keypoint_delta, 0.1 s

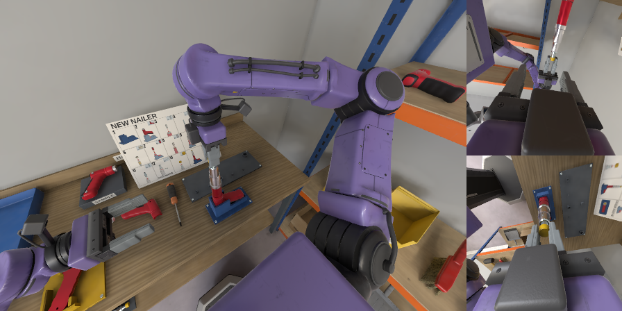R -58 307 287, 0 100 0, -49 0 87, 21. L -205 348 150, 86 0 51, -51 0 86, 70. Base. Head -34 46. Camera 621, 0 72 69, 100 0 0

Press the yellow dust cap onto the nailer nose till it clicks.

R501500499489501519510501482 L500500500500501500500501500 B500500500 E500500
